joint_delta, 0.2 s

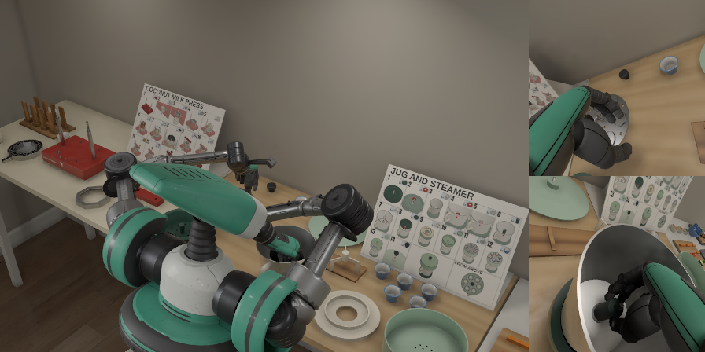R joints 133 6 -115 114 91 -90 147, 413 2 82, 0 0 -100, 70 -72 0, 15, tips 7 29 123, 28 57 125, 6 61 125, -10 40 59, -21 40 53. L joints 114 59 -96 106 62 -82 75, 586 265 145, -1 0 -100, -90 -43 1, 38, tips 15 -20 124, 24 -73 125, 6 -74 125, -10 -40 66, -21 -39 60. Torso joints 177. Base. Camera -666 -752 1234, 67 51 -54, 60 -80 -2

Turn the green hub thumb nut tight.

R493475500454559467569485t518534485i493482493m499481490r500501498l500501499 L501501501501501499500501t500500500i500500500m500500500r500500500l500500500 T499 B500500500
